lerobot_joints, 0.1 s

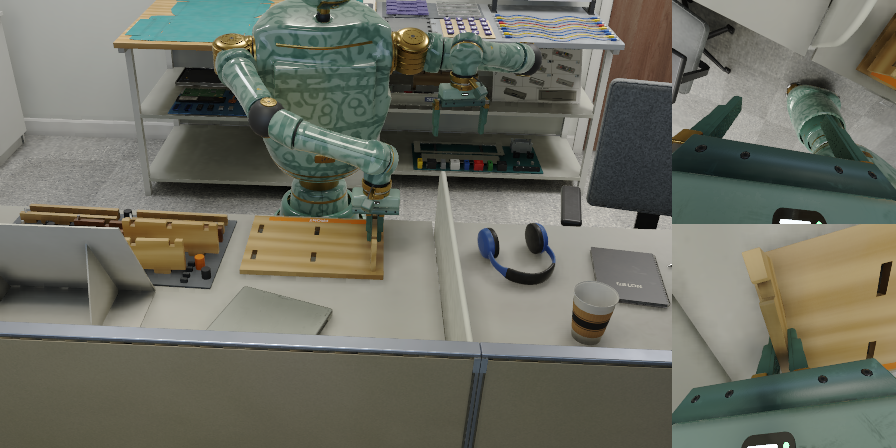R joints 93 -9 -95 54 -125 99 43, 547 75 63, -1 0 -100, -18 -98 0, 12. L joints 77 81 -45 140 153 -134 109, 333 327 234, 0 0 -100, 0 -100 0, 110. Torso joints 240. Base. Camera 2011 -215 1007, -84 11 -52, 13 99 1
{"right_j1.pos": 92.7, "right_j2.pos": -8.8, "right_j3.pos": -94.8, "right_j4.pos": 53.6, "right_j5.pos": -125.2, "right_j6.pos": 98.7, "right_j7.pos": 43.3, "right_grip.pos": 11, "left_j1.pos": 76.8, "left_j2.pos": 81.3, "left_j3.pos": -44.7, "left_j4.pos": 139.7, "left_j5.pos": 153.0, "left_j6.pos": -134.1, "left_j7.pos": 108.6, "left_grip.pos": 100, "t1.pos": 240.0, "forward.pos": 0.0, "left.pos": 0.0, "turn_left.pos": 0.0}

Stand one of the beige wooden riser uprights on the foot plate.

{"right_j1.pos": 92.2, "right_j2.pos": -8.9, "right_j3.pos": -95.0, "right_j4.pos": 53.4, "right_j5.pos": -125.7, "right_j6.pos": 97.9, "right_j7.pos": 43.7, "right_grip.pos": 0, "left_j1.pos": 76.8, "left_j2.pos": 81.2, "left_j3.pos": -44.8, "left_j4.pos": 139.6, "left_j5.pos": 152.9, "left_j6.pos": -134.1, "left_j7.pos": 108.5, "left_grip.pos": 100, "t1.pos": 240.0, "forward.pos": 0.0, "left.pos": 0.2, "turn_left.pos": 0.0}
